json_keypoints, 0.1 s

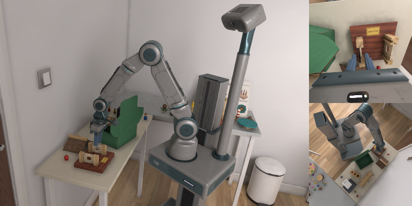R 315 -358 86, 5 -9 -99, 87 49 0, 26. Base. Camera 953 546 758, -71 -60 -37, -67 74 9
{"arm": {"points": [308.9, -346.8, 205.6, 295.1, -368.8, 86.2, 335.1, -346.5, 86.2]}, "base": [0.0, 0.0, 0.000]}

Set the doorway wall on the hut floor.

{"arm": {"points": [291.8, -364.6, 243.4, 275.2, -389.1, 124.5, 320.9, -371.8, 124.6]}}
